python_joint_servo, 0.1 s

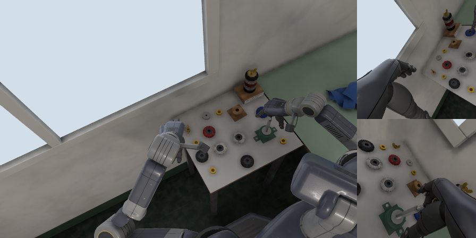R joints 79 50 -81 113 58 -74 -6, 446 -241 135, 1 0 -100, 87 50 1, 64, tips 15 -7 125, 18 101 126, 5 43 78, -10 40 63, -22 40 56. L joints 48 82 -51 113 77 -96 27, 442 147 339, 0 0 -100, -87 50 0, 96, tips 15 12 123, 21 -106 124, 4 -106 125, -13 -107 122, -28 -104 102. Torso joints 536. Base. Camera 36 242 1247, 47 -12 -87, -44 -89 -11
right.servo_j([1.374, 0.875, -1.410, 1.974, 1.007, -1.288, -0.098])
right.gripper.move(0.064)
right.move_thumb(0.015, -0.007, 0.125)
right.move_index(0.018, 0.101, 0.126)
right.move_middle(0.005, 0.043, 0.078)
right.move_ring(-0.010, 0.040, 0.063)
right.move_little(-0.022, 0.040, 0.056)
left.servo_j([0.837, 1.430, -0.898, 1.972, 1.352, -1.682, 0.468])
left.gripper.move(0.096)
left.move_thumb(0.015, 0.012, 0.123)
left.move_index(0.021, -0.106, 0.124)
left.move_middle(0.004, -0.106, 0.125)
left.move_ring(-0.013, -0.107, 0.122)
left.move_little(-0.028, -0.104, 0.102)
torso.move(0.536)
base.move(0.000, 0.000, 0.000)

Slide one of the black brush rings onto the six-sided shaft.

right.gripper.move(0.071)
right.move_thumb(0.015, -0.012, 0.123)
right.move_index(0.015, 0.105, 0.124)
right.move_middle(0.007, 0.043, 0.075)
right.move_ring(-0.010, 0.040, 0.065)
right.move_little(-0.021, 0.039, 0.060)
